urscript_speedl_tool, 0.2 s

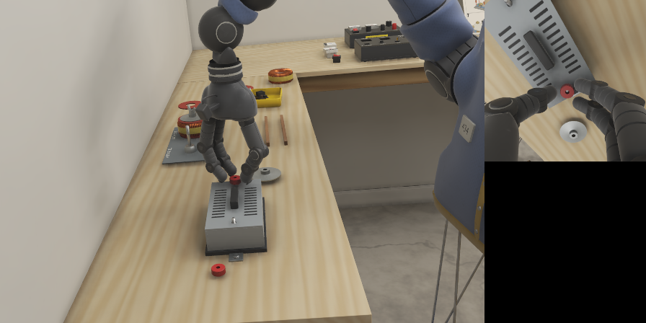R -50 414 907, 0 100 0, -80 0 60, 24, tips 0 -24 176, 15 22 178, -15 23 178. Camera 494, -4 40 92, 100 9 0

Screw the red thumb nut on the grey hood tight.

speedl(in_tool([-0.006, 0.000, 0.013, 0.01, -0.01, -1.74]), a=5)
rq_move(230)
set_thumb([0.000, 0.024, 0.000])
set_index([0.000, -0.022, 0.000])
set_middle([0.000, -0.022, 0.000])
